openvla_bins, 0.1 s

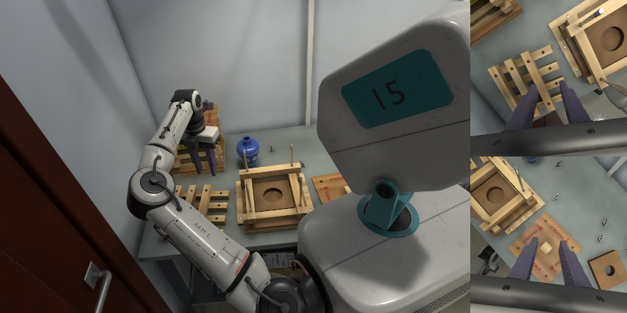R 370 -60 867, -12 52 84, 74 -52 43, 40. L -92 44 940, 14 74 65, 93 13 -35, 42. Base. Camera 846, -14 -74 -66

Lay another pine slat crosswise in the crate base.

128 128 128 128 128 128 79 124 144 139 127 121 122 84 128 128 128
